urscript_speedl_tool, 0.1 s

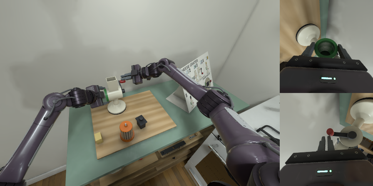R -106 397 595, -93 34 15, 9 61 -79, 7. L -208 454 490, 23 62 75, -27 -70 66, 78. Base. Camera 597, 0 66 75, 100 0 0

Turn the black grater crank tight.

speedl(in_tool([0.192, 0.085, 0.134, -0.31, 0.50, -0.10]), a=5) # right
rq_move(235) # right
speedl(in_tool([0.002, 0.001, 0.003, 0.00, 0.00, 0.00]), a=5) # left
rq_move(98) # left
set_base([0.000, 0.000, 0.00])
